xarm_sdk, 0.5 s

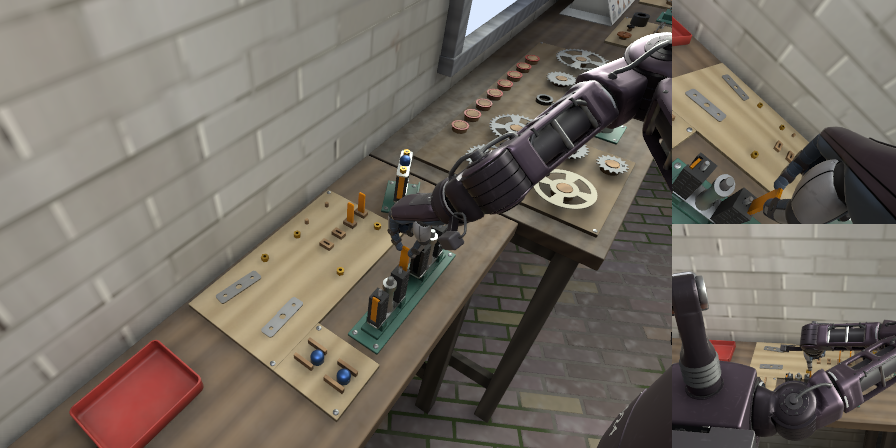R 436 -176 1005, 0 -1 -100, 100 -2 0, 3, tips 13 28 105, 13 50 105, 6 38 54, -9 35 48, -18 35 44. Base. Camera 223 276 1536, 44 -56 -70, -79 -62 1
arm.set_servo_cartesian([436.4, -175.6, 1005.1, 180.0, 0.5, 88.8])
arm.set_gripper_position(36)
arm.move_thumb(12.6, 28.0, 104.7)
arm.move_index(13.1, 50.1, 105.4)
arm.move_middle(5.9, 38.0, 53.5)
arm.move_ring(-8.5, 35.1, 47.9)
arm.move_little(-18.1, 34.6, 43.6)
base.move(0.0, 0.0, 0.0)

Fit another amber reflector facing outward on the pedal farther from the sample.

arm.set_servo_cartesian([436.2, -175.1, 971.6, 179.7, 1.1, 89.2])
arm.set_gripper_position(6)
arm.move_thumb(13.6, 36.1, 102.5)
arm.move_index(14.2, 42.7, 103.0)
arm.move_ring(-8.6, 35.3, 47.6)
arm.move_little(-17.7, 33.8, 44.2)
base.move(0.0, -0.1, 0.0)
